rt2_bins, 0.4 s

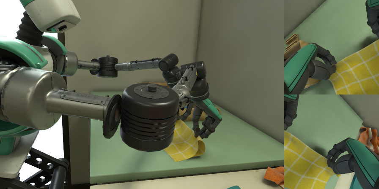R 604 -54 60, -26 -1 -97, 96 6 -26, 0, tips 17 45 122, 24 57 124, 6 55 124, -10 43 56, -22 42 51. L 597 103 60, -25 -3 -97, -97 -6 25, 0, tips 17 -45 122, 23 -57 124, 6 -54 123, -10 -43 56, -22 -42 51. Base. Camera 261 -689 377, 22 94 -26, 98 -21 4

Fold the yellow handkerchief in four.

0 138 129 118 128 133 128 255 128 128 128 128 128 128 128 128 128 128 128 128 128 128 128 139 129 118 128 133 128 255 128 128 128 128 128 128 128 128 128 128 128 128 128 128 128 128 128 128
